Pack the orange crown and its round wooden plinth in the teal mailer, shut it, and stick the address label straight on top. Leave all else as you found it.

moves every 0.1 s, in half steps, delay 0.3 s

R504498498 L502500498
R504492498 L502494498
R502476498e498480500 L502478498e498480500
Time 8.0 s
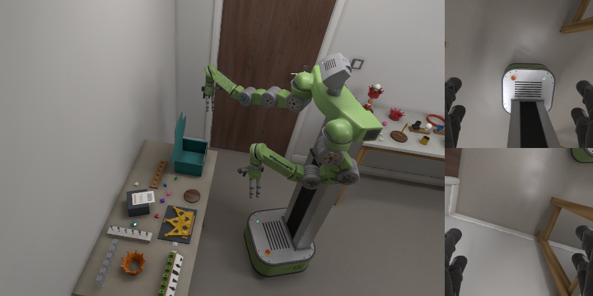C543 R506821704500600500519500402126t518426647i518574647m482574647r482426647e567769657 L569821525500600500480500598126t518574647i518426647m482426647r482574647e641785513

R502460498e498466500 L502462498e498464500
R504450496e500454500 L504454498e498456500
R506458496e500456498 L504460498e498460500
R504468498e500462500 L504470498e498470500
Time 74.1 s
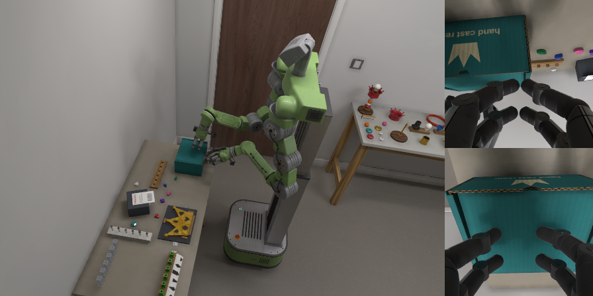C543 R491826604476597503487500401036t518475646i518526646m482526646r482474647e576793623 L509826573416554511480489403006t519512646i518490646m482489646r482511646e610800507

R446478591499500490500t500504501i500497501m500497501 L416510427458520491500
R462482568500500492500t500502499i500495499m500496499r500505499 L418514425458520491500t500499500m500501500r500499500
R477486543t500501500i500499500m500499500r500501500 L418512425458520491500
R493492518500500498500i500499500 L418512425458520491500r500499500
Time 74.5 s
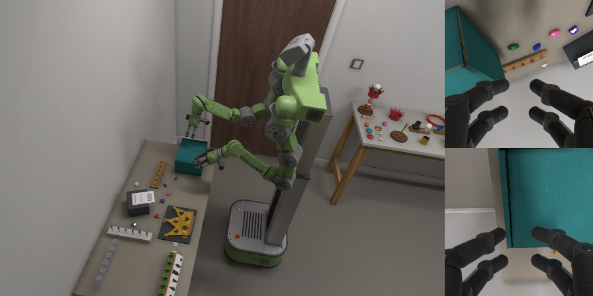C543 R480820622483599502487499401028t518478646i518522646m482522646r482479646e565786627 L493823559421561507465465413023t519520646i518481647m482480646r482520646e612802522

R500496506i500501501 L418512425458520491500
L418514427458520491500m500501500r500499500
L418514427458520491500
L418514429458520491500
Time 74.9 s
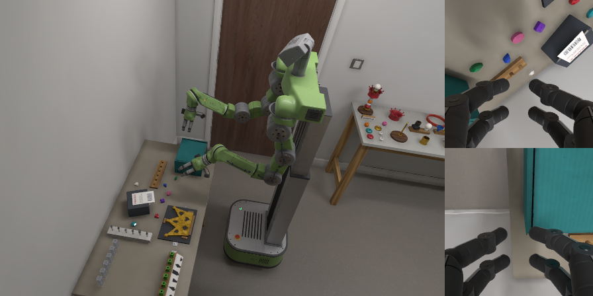C543 R476818630487599501487499401024t518479646i518520646m482520646r482481646e557781631 L475826544426567500451446432022t519519646i518481647m482480646r482520646e598805532

Re502492498 L418514429458520491500e446498499
L422514431460520492500
L428512436465518490500
L445508453472512492500
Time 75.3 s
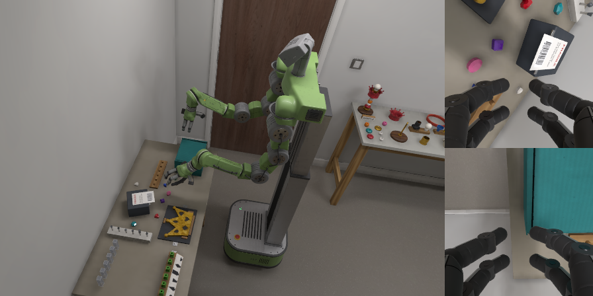C543 R476818630486599501487500401025t518479646i518520647m482520646r482481646e557781631 L458829528429570492439433457022t519519646i518481647m482481646r482519646e580805534

L466506472480508497500
L487502489
L498498498496502500500
hold
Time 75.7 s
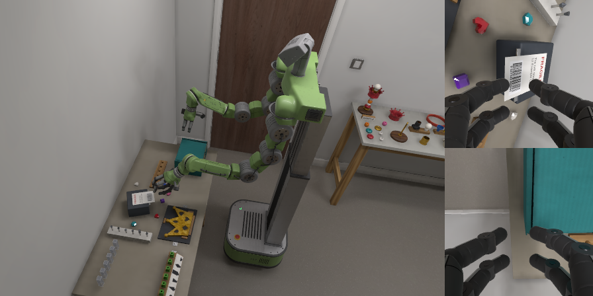C543 R476818630487599501487500401025t518479646i518520647m482520646r482481646e558780631 L445832516432571484432430479022t519519646i518481647m482481646r482519646e564802532

hold
hold
hold
L502504502
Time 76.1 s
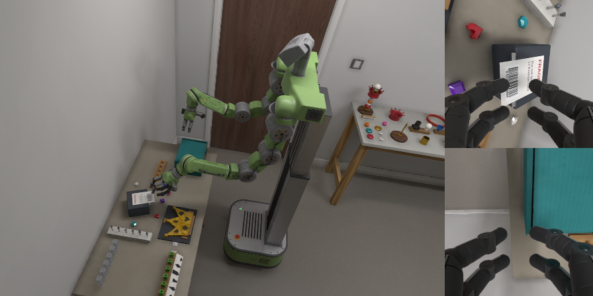C543 R476818630486599501487500401025t518479646i518520647m482520646r482481646e558780631 L444832515432571483431430482022t519519646i518481647m482481646r482519646e562801532

L502510502
L504522500
L504532500500498500500
R502498500 L502538500
L498534500
